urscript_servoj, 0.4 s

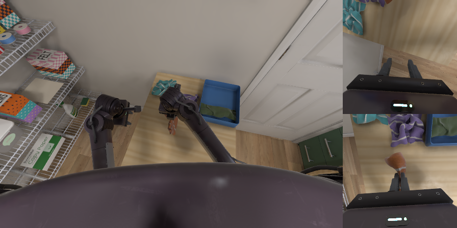R joints 8 1 -32 101 -17 -100 62, 450 -24 944, 18 -5 -98, -24 -97 1, 5. L joints -7 -10 10 115 -34 -93 -74, 446 196 942, 25 -7 -97, -96 10 -25, 45. Torso joints 861. Base. Camera 120 -2 1554, 49 -2 -87, -4 -100 0
servoj([0.1406, 0.0222, -0.5584, 1.7607, -0.2986, -1.7435, 1.0876]) # right
rq_move(244) # right
servoj([-0.1259, -0.1749, 0.1676, 1.9989, -0.5893, -1.6179, -1.2995]) # left
rq_move(151) # left
set_torso([0.861])
set_base([0.000, 0.000, 0.0000])

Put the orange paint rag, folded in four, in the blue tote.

servoj([0.1458, 0.0135, -0.5347, 1.7752, -0.3001, -1.7673, 1.0680]) # right
